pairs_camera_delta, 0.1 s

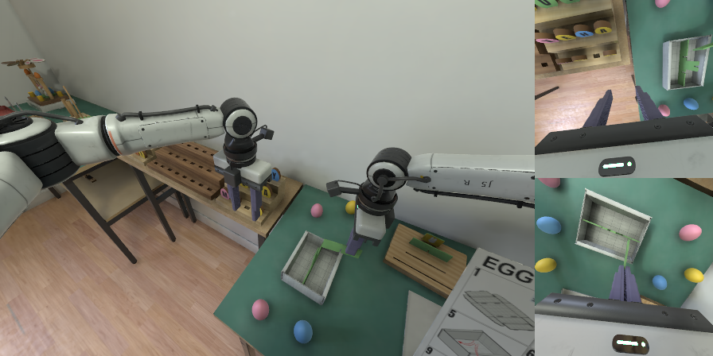R 216 182 527, 0 77 64, 36 -60 72, 2. L -57 86 548, -1 77 64, 85 35 -40, 54. Base. Camera 568, 0 -76 -65

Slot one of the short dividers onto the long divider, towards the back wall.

R: position x=-41 y=+0 z=+3 rotation rx=+0.0 ry=-2.4 rz=-1.4 grip=-2 | L: position x=+0 y=+0 z=+0 rotation rx=+0.0 ry=+0.0 rz=-0.1 | base forward=+0 left=+0 turn_left=+0.0
